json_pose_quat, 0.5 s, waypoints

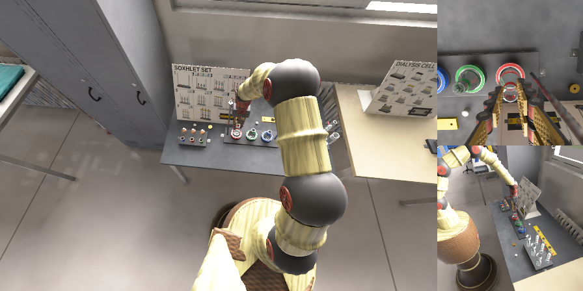R 578 254 864, 0 0 -100, -19 98 0, 23. Base. Camera 37 213 1736, 40 12 -91, 29 -96 0
{"arm": {"position": [0.578, 0.254, 0.864], "rotation": [0.001, -0.096, 0.995, -0.001], "gripper": 0.023}, "base": [0.000, 0.000, 0.000]}

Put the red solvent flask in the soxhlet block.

{"arm": {"position": [0.578, 0.254, 0.855], "rotation": [-0.001, -0.095, 0.995, 0.002], "gripper": 0.019}}
